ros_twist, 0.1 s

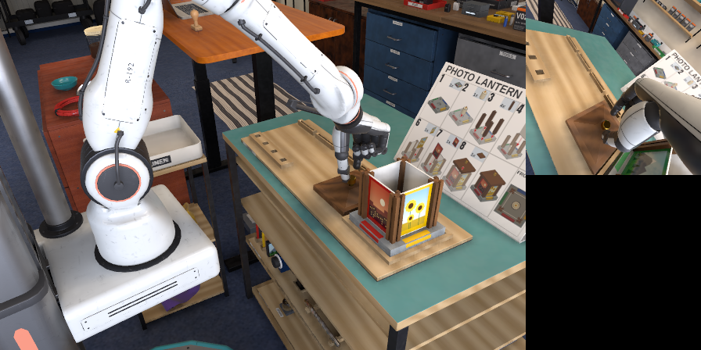R 601 -22 92, 0 1 -100, 92 39 1, 24, tips 22 35 177, 22 98 178, 9 62 105, -14 57 94, -30 56 84. Base. Camera -48 -730 688, 41 74 -54, 85 -53 -7

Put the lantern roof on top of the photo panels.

twist: {linear: {x: -0.001, y: -0.004, z: -0.092}, angular: {x: -0.01, y: -0.04, z: 0.00}}
gripper: {position: 0.017}
thumb: {thumb_x: 0.001, thumb_y: 0.025, thumb_z: 0.000}
index: {index_x: 0.002, index_y: -0.032, index_z: 0.000}
middle: {middle_x: 0.000, middle_y: 0.000, middle_z: 0.000}
ring: {ring_x: 0.000, ring_y: 0.000, ring_z: 0.000}
little: {little_x: 0.000, little_y: 0.000, little_z: 0.000}
cmd_vel: {linear: {x: 0.000, y: 0.000}, angular: {z: 0.00}}
